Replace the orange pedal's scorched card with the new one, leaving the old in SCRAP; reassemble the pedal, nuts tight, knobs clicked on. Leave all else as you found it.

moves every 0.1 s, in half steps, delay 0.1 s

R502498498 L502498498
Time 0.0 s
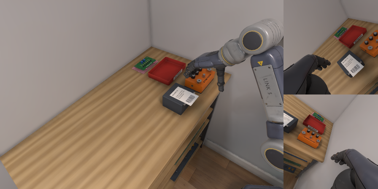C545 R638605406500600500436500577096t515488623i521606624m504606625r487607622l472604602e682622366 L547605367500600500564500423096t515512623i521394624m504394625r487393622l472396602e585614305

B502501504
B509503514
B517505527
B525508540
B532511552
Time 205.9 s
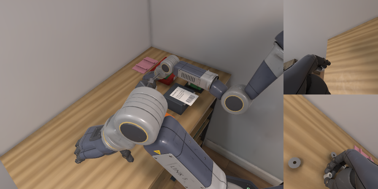C545 R497669425500600500424500565005t515536624i524557625m506555625r490540564l479539557e576623359 L470605303500600500596500473096t515512623i521394624m504394625r487393622l472396602e536614273

R500472498i499495498r500500497l501501498
R502464498
R512440499r500501497l500500498
R524422499
R552426498r500501498l500500498
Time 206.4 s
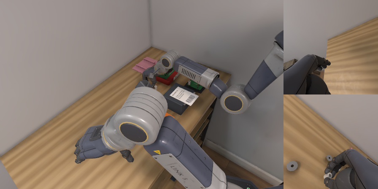C545 R497660425500600500424500565005t515536624i524556625m506555625r490540560l479540554e576622359 L469605303500600500596500473096t515512623i521394624m504394625r487393622l472396602e536614273

R580440497t500509497m500495498r500501498l500501498
R598464497500498500500t501510497i499495498
R606486498t501511497r499501499l500501499
R611498499r499501499l500501499
R611502499m500494498r500501499
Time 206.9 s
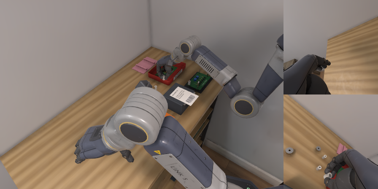C545 R518646425500600501423499564005t515536624i524556625m506555625r490541557l478541552e588627357 L470605303500600500596500473096t515512623i521394624m504394625r487393622l472396602e536614273

R609502500i499494498r500501499
R609500500
R608502498500498500500
R602506498
R580512497
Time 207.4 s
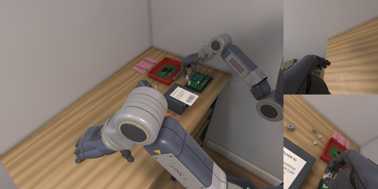C545 R548647425500600501423499564004t515536624i524556625m506555626r490543556l478542551e612629354 L470605303500600500596500473096t515512623i521394624m504394625r487393622l472396602e536614273

R554516498e555490492
R528512499e532494498
Re508498501
hold
hold
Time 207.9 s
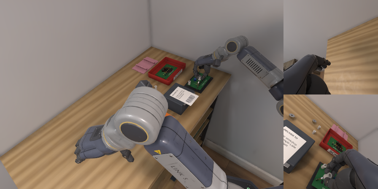C545 R561650424500600501423499564004t515536624i524556625m506555626r490543556l478542551e625627352 L470605303500600500596500473096t515512623i521394624m504394625r487393622l472396602e536614273

hold
hold
hold
hold
R502504500506500497500
R500510500509500495500
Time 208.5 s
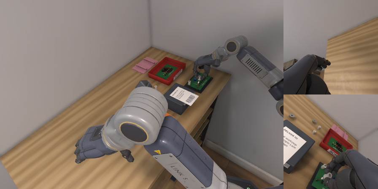C545 R561650425500600501423499564004t515536624i524556625m506555626r490543556l478542551e625627352 L470605303500600500596500473096t515512623i521394624m504394625r487393622l472396602e536614273

R500516498507500495500
R502522498
R502518498
R502512500
hold
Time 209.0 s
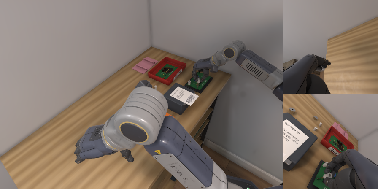C545 R561654425503600505423499563004t515536624i524556625m506555626r490543556l478542551e629626352 L470605303500600500596500473096t515512623i521394624m504394625r487393622l472396602e536614273

Rm499494496
hold
hold
R502508498
R502520498
